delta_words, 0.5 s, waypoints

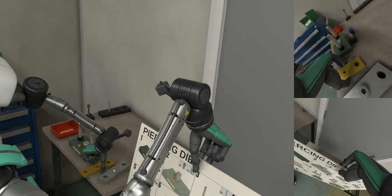R 143 504 726, -14 98 -12, 79 18 59, 0, tips 16 39 124, 25 50 126, 7 52 125, -10 43 56, -22 42 51. L -169 892 1266, -1 100 1, 63 1 -78, 45, tips 15 -15 125, 24 -75 126, 7 -75 126, -10 -40 66, -21 -39 60. Base. Camera 907, 2 42 91, 100 -4 0

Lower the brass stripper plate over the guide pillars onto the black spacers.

R up 1 away 1 tipaway 0t508536480i491477488m497485491r500499500l501499501 L left 1 down 2 tipaway 0 close 17t500493500i500500500m500500500r500500500l500500499 B500500500
